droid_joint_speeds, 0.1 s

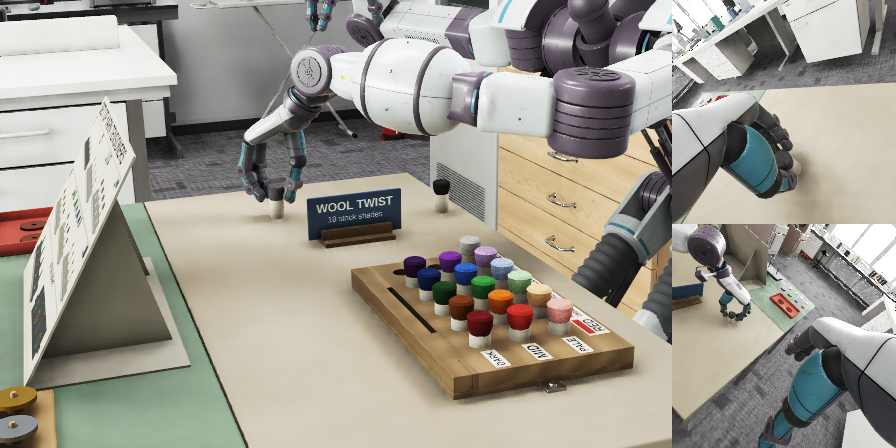R joints 110 83 -23 135 -84 104 -131, 470 -364 1157, 0 0 -100, 100 0 0, 119, tips 21 -14 152, 30 130 154, 6 130 155. L joints 123 22 -84 91 83 -58 8, 785 -147 900, 0 -1 -100, -48 88 -1, 30, tips 21 -33 153, 33 -82 155, 9 -84 155. Torso joints 289. Base. Camera 1621 1328 1366, -52 -80 -30, -83 55 -4

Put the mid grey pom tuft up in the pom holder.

[0.00, 0.00, 0.00, 0.00, 0.00, 0.00, 0.00, 0.00, 0.000, 0.000, 0.000, 0.000, 0.000, 0.000, 0.000, 0.000, 0.000, 0.00, 0.00, 0.00, 0.00, 0.00, 0.00, 0.00, 0.81, 0.000, -0.013, 0.000, 0.000, 0.023, 0.000, 0.000, 0.021, 0.000, 0.000, 0.000, 0.000, 0.00]
